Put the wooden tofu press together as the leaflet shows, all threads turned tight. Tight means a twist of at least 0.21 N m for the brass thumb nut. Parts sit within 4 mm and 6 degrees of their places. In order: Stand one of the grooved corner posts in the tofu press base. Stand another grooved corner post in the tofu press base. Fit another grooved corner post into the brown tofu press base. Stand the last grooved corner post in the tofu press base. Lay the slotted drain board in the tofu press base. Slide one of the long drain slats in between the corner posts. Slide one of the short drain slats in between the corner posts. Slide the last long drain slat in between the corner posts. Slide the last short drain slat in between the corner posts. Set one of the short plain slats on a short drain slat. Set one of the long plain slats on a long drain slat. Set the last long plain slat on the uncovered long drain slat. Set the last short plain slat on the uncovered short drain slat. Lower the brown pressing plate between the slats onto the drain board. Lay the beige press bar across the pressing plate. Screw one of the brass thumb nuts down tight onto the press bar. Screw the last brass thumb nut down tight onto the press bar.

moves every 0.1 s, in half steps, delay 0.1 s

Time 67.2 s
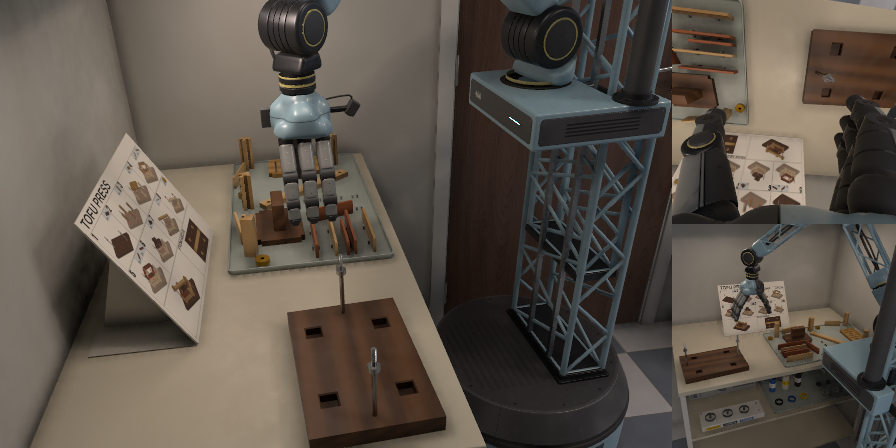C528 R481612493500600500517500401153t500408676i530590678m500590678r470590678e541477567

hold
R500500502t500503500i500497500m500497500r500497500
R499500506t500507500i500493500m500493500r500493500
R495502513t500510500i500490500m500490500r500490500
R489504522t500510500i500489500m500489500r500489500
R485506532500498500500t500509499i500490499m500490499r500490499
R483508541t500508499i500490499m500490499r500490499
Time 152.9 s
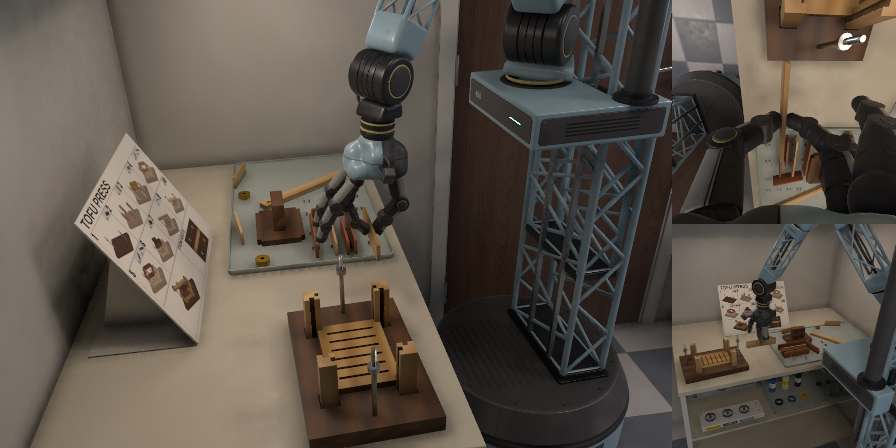C528 R511634493492600499401492488001t500486675i530596676m500510677r470596676e568473540

R506486389500498500500
R508492389
R512496388498496502500
R514500388498496502500
R515500391498496500500
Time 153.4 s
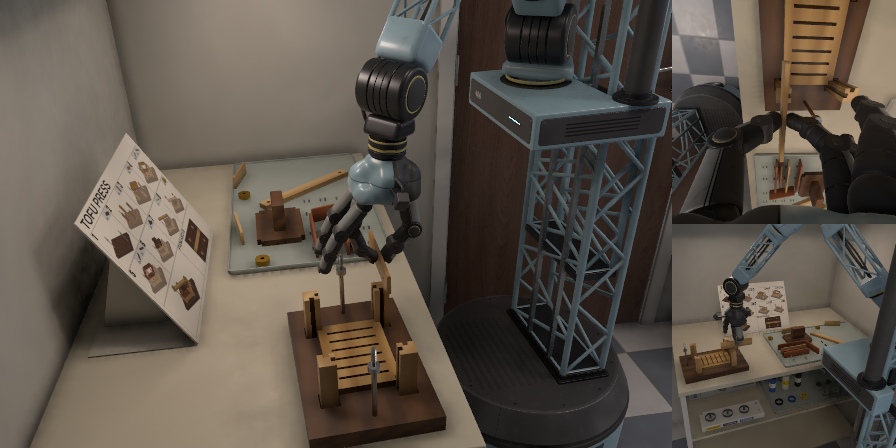C528 R513632463492600499401492485001t500486675i530596676m500510677r470596676e571481526

R515506403500496500500
R513508419
R509510447498498502500
R504508470
R500506490
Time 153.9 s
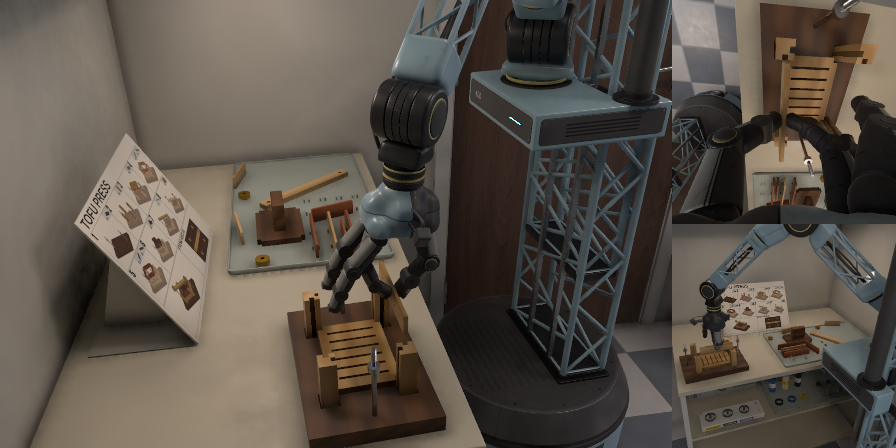C528 R516634444492600499402492483001t500486675i530596676m500510677r470596676e572489517

hold
R500502500
R500502502
hold
hold
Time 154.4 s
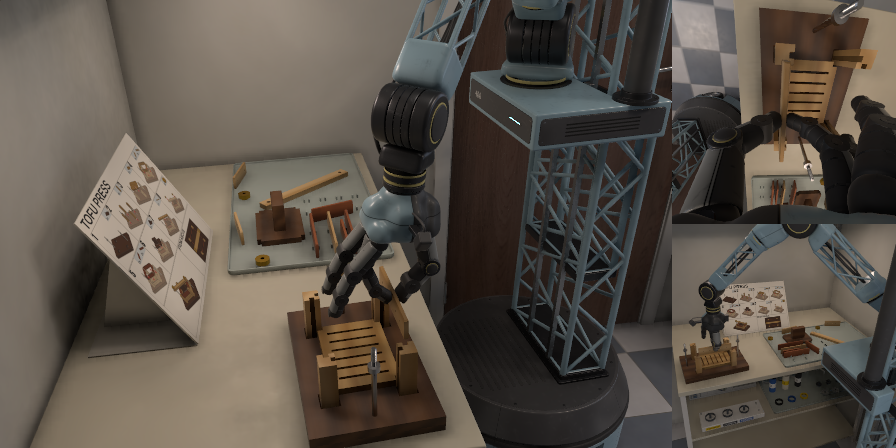C528 R516635444492600499402492483001t500486675i530596676m500510677r470596676e572490516

hold
R500504502
R498510502
R498514502
R500514500498500500500
R500516500
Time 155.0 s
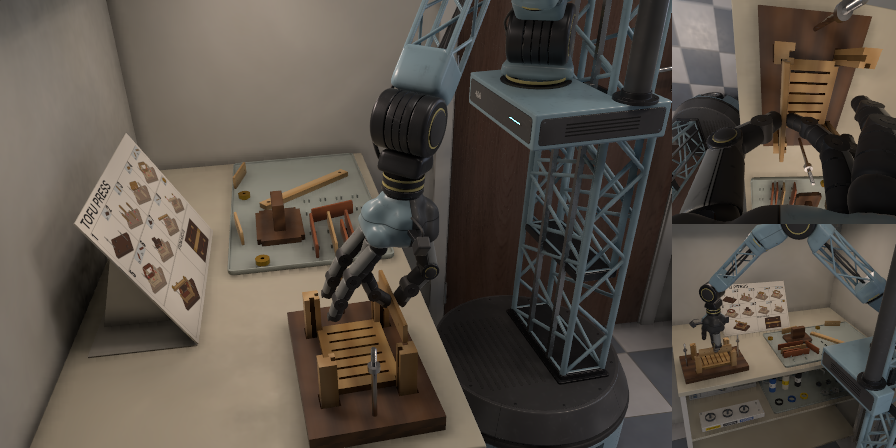C528 R516637444492600498402492483001t500486675i530596676m500510677r470596676e571491516

R500520502
R500534500
R502544500
R502550500
R500550500
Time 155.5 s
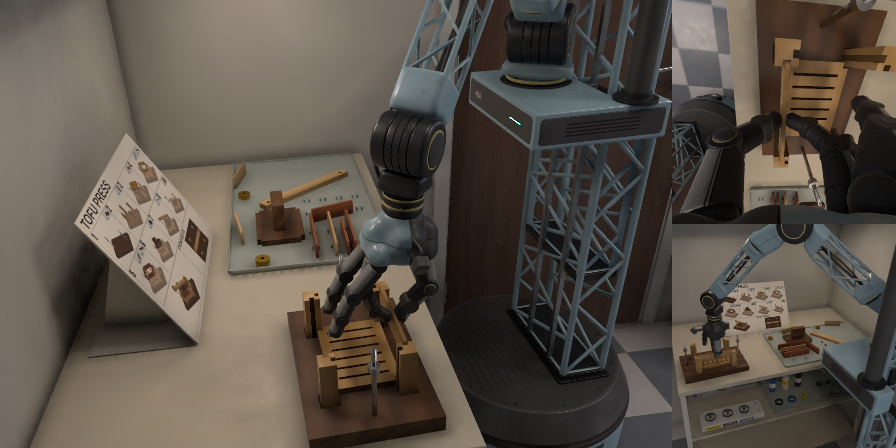C528 R516647444492600498402492483001t500486675i530596676m500510677r470596676e569496512

R500546500
R500540502
R500530502
R500518500
R500508500
